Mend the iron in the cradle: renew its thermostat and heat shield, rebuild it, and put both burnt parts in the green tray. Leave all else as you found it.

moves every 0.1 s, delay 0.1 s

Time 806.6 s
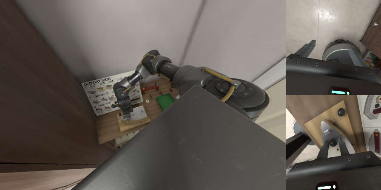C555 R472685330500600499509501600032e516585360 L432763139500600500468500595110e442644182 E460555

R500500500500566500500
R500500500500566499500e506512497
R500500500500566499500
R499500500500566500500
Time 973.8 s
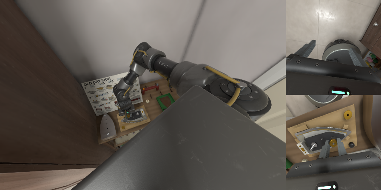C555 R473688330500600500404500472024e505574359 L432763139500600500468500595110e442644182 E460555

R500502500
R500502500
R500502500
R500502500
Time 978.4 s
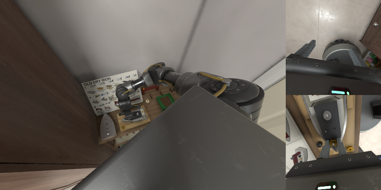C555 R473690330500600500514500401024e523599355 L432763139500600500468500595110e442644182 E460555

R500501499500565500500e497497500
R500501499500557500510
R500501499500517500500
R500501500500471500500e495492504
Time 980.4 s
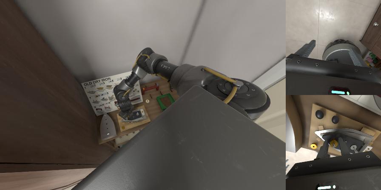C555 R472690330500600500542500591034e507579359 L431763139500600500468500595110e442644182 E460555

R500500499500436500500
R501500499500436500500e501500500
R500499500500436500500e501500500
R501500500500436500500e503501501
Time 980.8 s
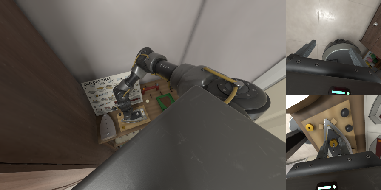C555 R472690329500600500458500591034e508580359 L432763139500600500468500595110e442644182 E460555

R500500500500436500500e502501501
R500500500500436500500
R500500500500436500500
R500500500500444500485
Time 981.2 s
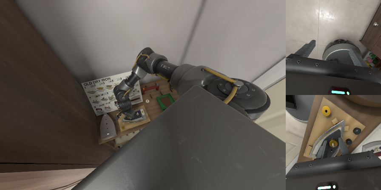C555 R472690330500600500403500526034e506578358 L431763139500600500468500595110e442644182 E460555

R500500500500484500500
R500500500500529500500
R500500500499557500500
R500500500499565500500
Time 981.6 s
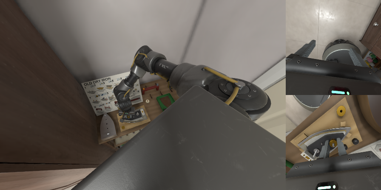C555 R472690330500600500402500519023e508580359 L432763139500600500468500595110e442644183 E460555

R500500500500565500500
R500500500500565500495
R500500500500565500500
R500500500500565500500
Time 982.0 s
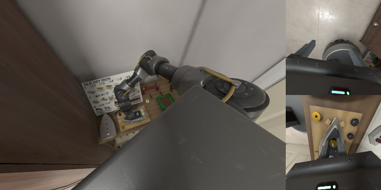C555 R472690330500600500453500588023e514586359 L432763139500600500468500595110e442644182 E460555

R500500500500564500500
R500500500500564500500
R500500499500564500500e509512497
R500500499500564500500
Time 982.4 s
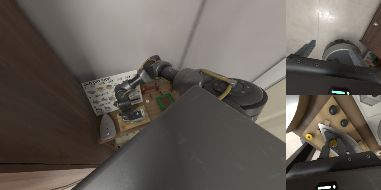C555 R472690330500600500537500593023e518592358 L432763139500600500468500595110e442644182 E460555

R500500499500564500500
R500500499500564500500
R500500499500564500500
R500500499500565500500
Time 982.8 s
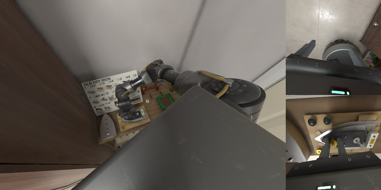C555 R472691330500600500595500531023e522597356 L432763139500600500468500595110e442644182 E460555

R500500499500565500500e502505498
R500500499500565500500
R499500499500564500500e498498501
R499500499500564500500e500500500
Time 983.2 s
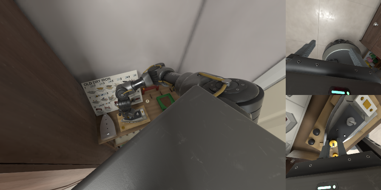C555 R472690330500600500585500447023e523599355 L431763139500600500468500595110e442644182 E460555

R499500499500565500500e498498501
R499500499500564500500e500502499
R499500499500564500500e499499500
R499500499500565500500e501501499
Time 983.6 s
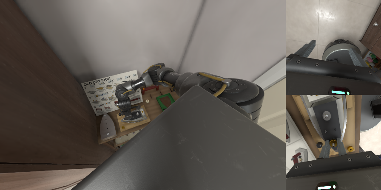C555 R473690330500600500514500401023e523599355 L431763139500600500468500595110e442644182 E460555

R499500500500565500500e499499500
R499500500500560500500e500501500
R499500500500540500500
hold
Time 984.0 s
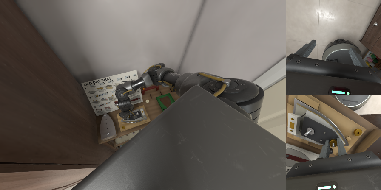C555 R472691330500600500436500423023e523599355 L431763139500600500468500595110e442644183 E460555

hold
hold
R499500500500476500510
R499500500500451500500
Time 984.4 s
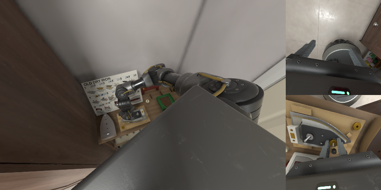C555 R472690330500600500432500427023e522599355 L431763139500600500468500595110e442644183 E460555

R499500500500436500500e491486505
R500500500500435500500
R500500500500436500500
R500500500500435500500e490485505
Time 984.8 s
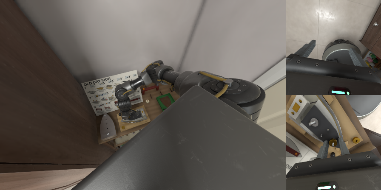C555 R472691330500600500507500400033e520594357 L432763139500600500468500595110e442644182 E460555

R500500500500435500500
R500499501500436500500
R500499500500436500500e489484503
R500500500500436500500
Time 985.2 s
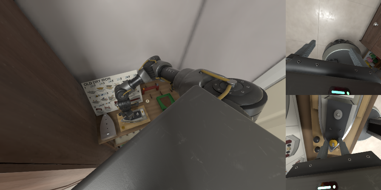C555 R472691330500600500581500442033e515588358 L432763139500600500468500595110e442644182 E460555

R500500500500435500500
R501500500500435500500
R500499499500436500500e486483501
R500500500500436500500
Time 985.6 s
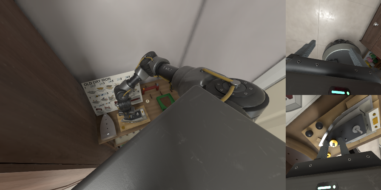C555 R472691330500600500597500526033e510583359 L431763139500600500468500595110e442644182 E460555

R500500500500436500500e492490500
R500500500500436500500e500497501
R501499500500436500500e501499501
R500500500500435500500e502501501
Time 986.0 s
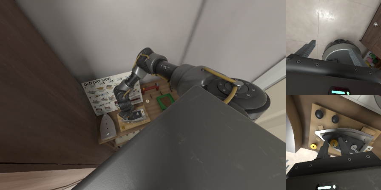C555 R472691330500600500543500591033e508580359 L432763139500600500468500595110e442644182 E460555

R500500500500436500500e501501500
R500500500500436500500e501500500
R500500501500435500500e501500500
R500500500500435500500e499498500
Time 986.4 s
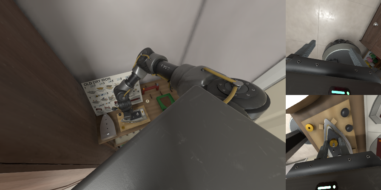C555 R472691329500600500458500591033e508580359 L432763139500600500468500595110e442644182 E460555

R500500500500435500500e500500500
R500500500500436500500
R500500500500436500500
R500499500500444500485
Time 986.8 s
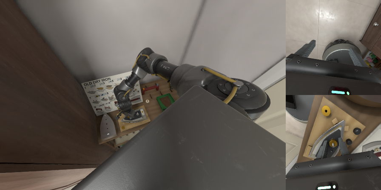C555 R472691330500600500403500526033e506578358 L431763139500600500468500595110e442644182 E460555

R500499500500484500500
R500500500500529500500
R500500500500558500500
R500500500500564500500
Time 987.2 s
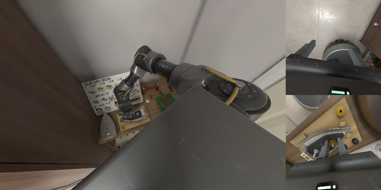C555 R472691330500600500402500520023e508580359 L432763139500600500468500595110e442644182 E460555

R500500500500565500500
R500501500500564500495
R500501500500565500500
R500501500500564501500
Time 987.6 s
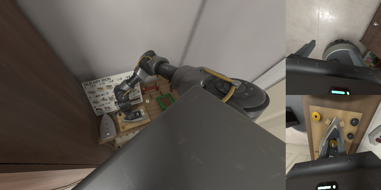C555 R472691330500600500453500588023e513586359 L432763139500600500468500595110e442644182 E460555

R500501500500564501500
R500501500500564500500
R500501499500564500500e509513497
R500501499500565500500
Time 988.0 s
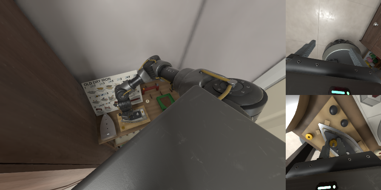C555 R472691330500600500537500593023e518592358 L431763139500600500468500595110e442644182 E460555

R500501499500565500500
R500501499500564500500
R500501499500564500500
R500501499500565500500
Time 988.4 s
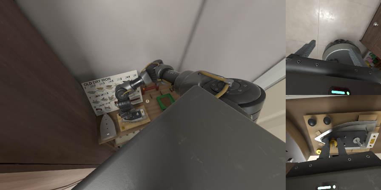C555 R472691330500600500595500531023e521597356 L431763139500600500468500595110e442644182 E460555

R500501499500565500500e504508497
R500501499500564500500e501502499
R499501499500564500500e500500500
R499501499500564500500e500501499
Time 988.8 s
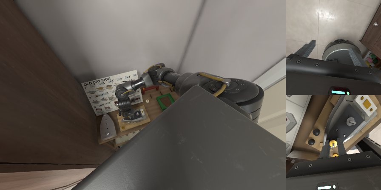C555 R472691330500600500585500447023e523599355 L431763139500600500468500595110e442644182 E460555

R499501499500565500500e500501500
R499501499500564500500e500501500
R499501499500564500500e499498501
R499501499500565500500e500501499
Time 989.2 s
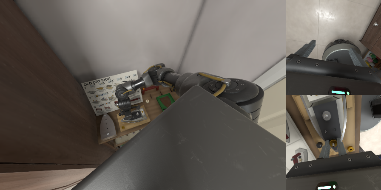C555 R472691330500600500514500401023e523599355 L431763139500600500468500595110e442644182 E460555

R499501500500565500500e500502499
R499501500500556500510e500501500
R499501500500515500500
R499501500500471500500
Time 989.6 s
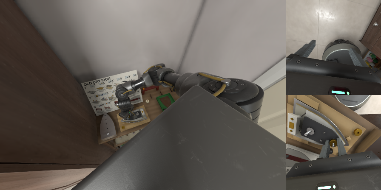C555 R472691330500600500439500420023e522599355 L431763139500600500468500595110e442644183 E460555

R499500500500443500500e491486505
R500500500500435500500
R500499500500435500500
R501500499500435500500
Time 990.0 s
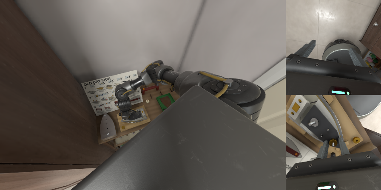C555 R472691330500600500508500400033e519594357 L432763139500600500468500595110e442644182 E460555

R500500500500436500500e490485504
R500500500500436500500
R500499500500435500500
R500500499500436500500e488484503
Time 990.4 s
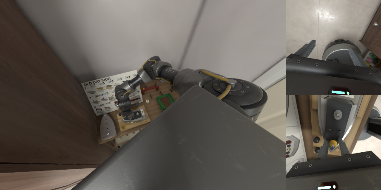C555 R472691329500600500581500442033e515589358 L431763139500600500468500595110e442644182 E460555

R500500500500436500500
R500500501500435500500
R500499500500435500500e487483501
R500499500500436500500
